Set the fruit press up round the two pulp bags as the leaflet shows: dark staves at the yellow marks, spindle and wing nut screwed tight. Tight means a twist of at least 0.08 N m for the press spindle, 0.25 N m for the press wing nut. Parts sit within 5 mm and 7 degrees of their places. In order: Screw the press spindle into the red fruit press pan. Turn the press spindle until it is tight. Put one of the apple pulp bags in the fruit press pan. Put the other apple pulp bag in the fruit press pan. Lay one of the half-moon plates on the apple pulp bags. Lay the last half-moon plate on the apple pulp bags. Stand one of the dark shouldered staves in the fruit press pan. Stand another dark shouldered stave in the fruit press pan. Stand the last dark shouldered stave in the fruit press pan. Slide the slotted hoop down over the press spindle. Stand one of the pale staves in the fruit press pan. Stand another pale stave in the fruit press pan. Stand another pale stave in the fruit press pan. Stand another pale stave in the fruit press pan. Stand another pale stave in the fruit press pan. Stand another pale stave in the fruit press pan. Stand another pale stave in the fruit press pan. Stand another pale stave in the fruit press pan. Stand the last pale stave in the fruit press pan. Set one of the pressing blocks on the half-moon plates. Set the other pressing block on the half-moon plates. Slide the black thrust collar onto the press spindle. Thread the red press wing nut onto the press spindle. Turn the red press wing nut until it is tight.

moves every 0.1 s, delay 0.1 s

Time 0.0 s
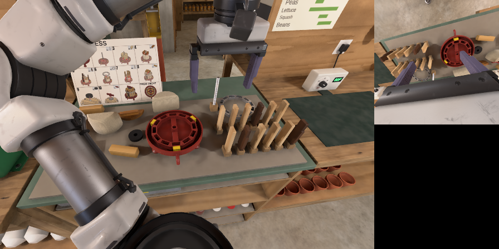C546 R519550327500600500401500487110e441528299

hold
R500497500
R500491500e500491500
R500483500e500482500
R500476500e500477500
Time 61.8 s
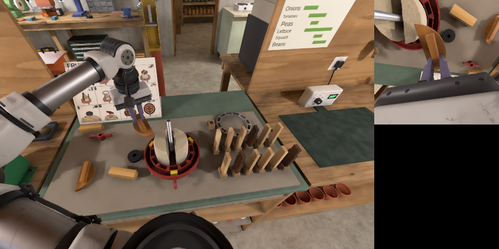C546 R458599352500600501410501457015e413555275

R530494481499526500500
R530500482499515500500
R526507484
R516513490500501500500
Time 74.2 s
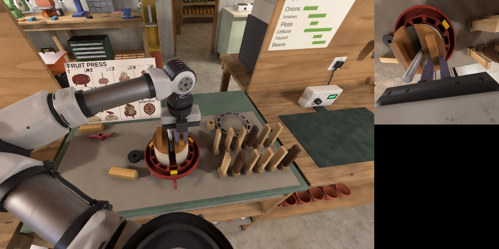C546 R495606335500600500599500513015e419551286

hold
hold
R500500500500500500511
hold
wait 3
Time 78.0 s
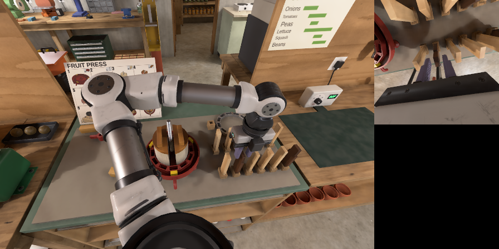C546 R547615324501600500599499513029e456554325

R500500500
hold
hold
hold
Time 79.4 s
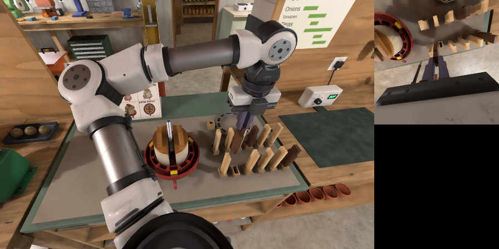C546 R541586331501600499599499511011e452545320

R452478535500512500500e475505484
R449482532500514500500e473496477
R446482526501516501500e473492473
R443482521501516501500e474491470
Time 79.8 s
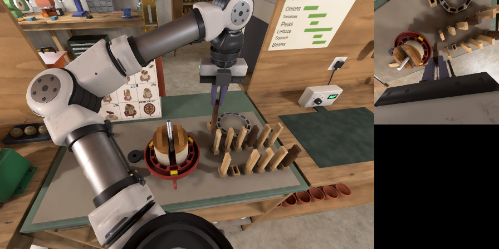C546 R520575346501600499600499492011e443545313

R442482515501516500500e474492467
R440483508500516500500e476492466
R439486501500514501500e475498466
R440491496500511501500e476496461
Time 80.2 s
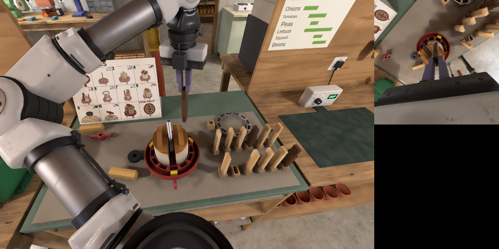C546 R495567352501600499595499469011e432542300

R442503492500506501500e475502460
R448515489500503500500e477504458
R460532489500501500500e480508463
R474545492e483515473
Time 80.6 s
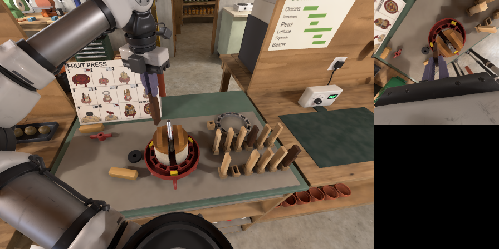C546 R472570349501600500592499462011e421543283

R487552496e486524487
R495551499
R499539500
R500523500
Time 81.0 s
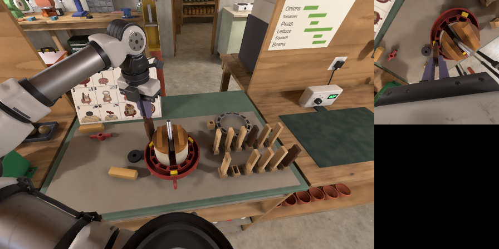C546 R467589347501600500592499461011e415551276

R500510500
hold
hold
hold
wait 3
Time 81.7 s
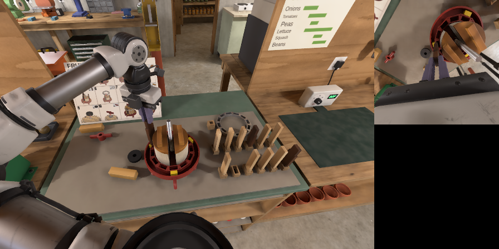C546 R467595347501600500592499461011e414554276

R501501500
R503502499
R504504499
R504504499
R502505499
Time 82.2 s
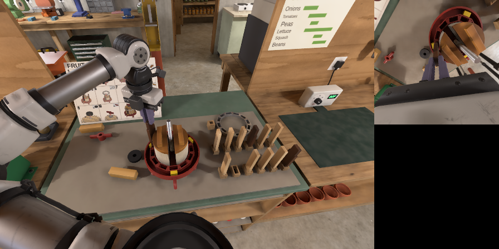C546 R468596347501600500592499461011e414554276

R501505500
R500506500
R500506500
R499506500
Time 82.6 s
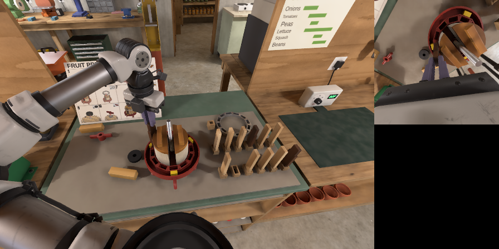C546 R469598346501600500592499461011e414555276

R500506500
R500506500
R500506500
R500506500
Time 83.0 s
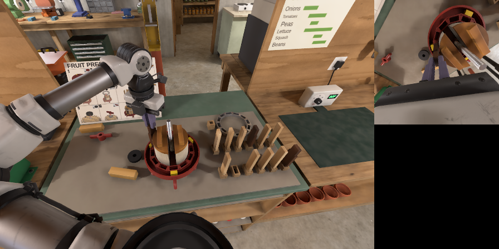C546 R469601346501600500592499461011e414556276

R500506500
R500505500
R500500500
hold
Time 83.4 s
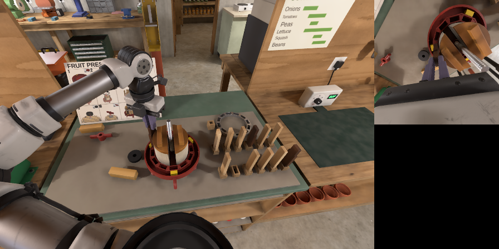C546 R469602347501600500592500461011e413557276

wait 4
R500500500500500500510
R500500500500500500509
hold
hold
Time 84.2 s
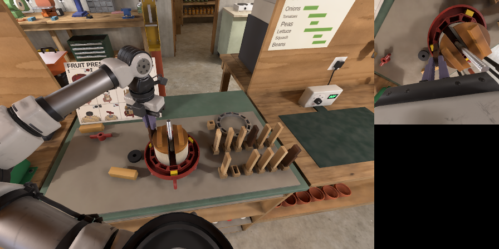C546 R469602346501600500592499461011e413557276

hold
hold
hold
R500492500
R500481500
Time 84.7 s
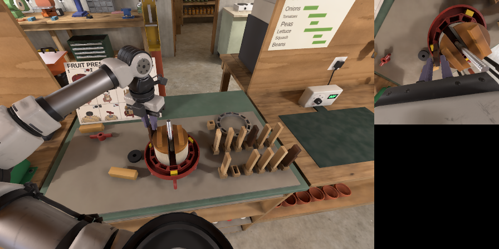C546 R469602346501600500592499461020e413557276

R508474502
R518474504500500500508
R534480507500498500500
R549488511500495500500
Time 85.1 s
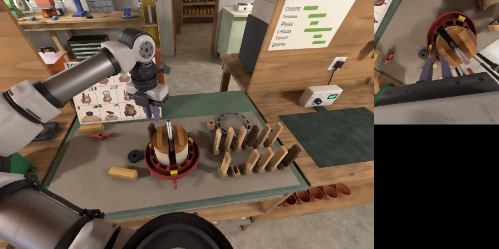C546 R472593347501600500592499462020e416552278

R559495512500491500500
R561499511500488500500
R562502509500487500500
R561505508500487500500e534498544
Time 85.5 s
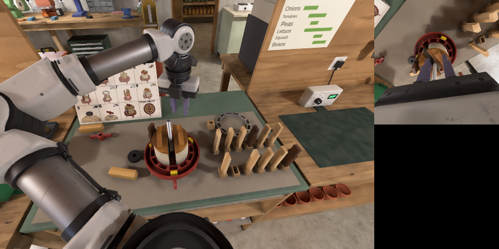C546 R498590352500600500597500475028e426544293

R562506508500487499500e535507545
R562507507500486499500e538502540
R561507505501486500500e542501537
R561507503501486500500e544508537
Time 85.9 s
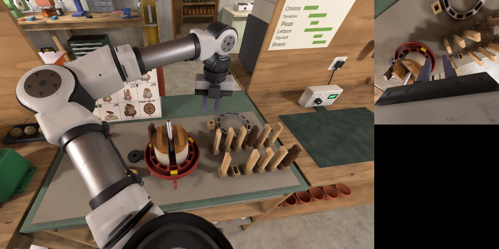C546 R520592354500600499600500492028e442543311

R562509503500488499500e545508533
R561510502500490499500e548501527
R561513500500493499500e549501523
R559517499e549505521
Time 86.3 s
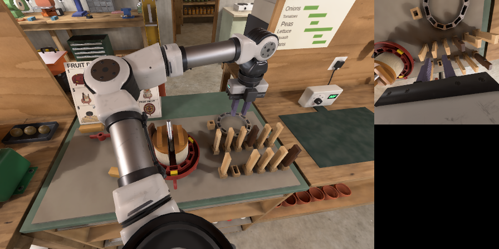C546 R549596355500600499599500511028e461545325

R548523499
R534529500501500500500
R518533500
R507534501501500499472
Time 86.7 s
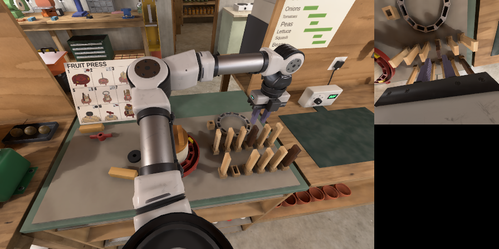C546 R567607355499600499599501513028e479548332

R501524500500500499500
R499511500
hold
hold
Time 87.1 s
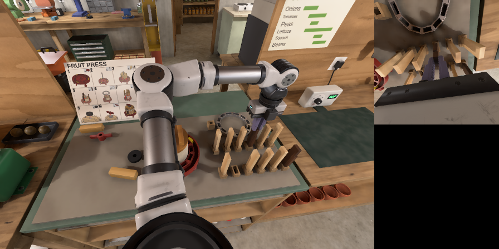C546 R568615355500600499599500513011e480552334

hold
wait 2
R500485500
R500468500
R501449499
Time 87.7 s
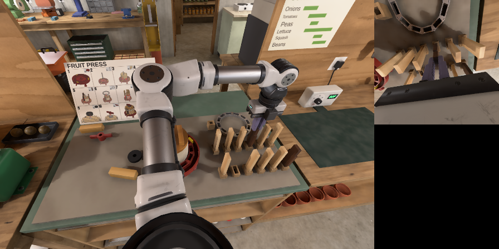C546 R568614355500600499599500513011e480552333

R500440498
R495440494
R489448489500501500500
R479461482500505500500
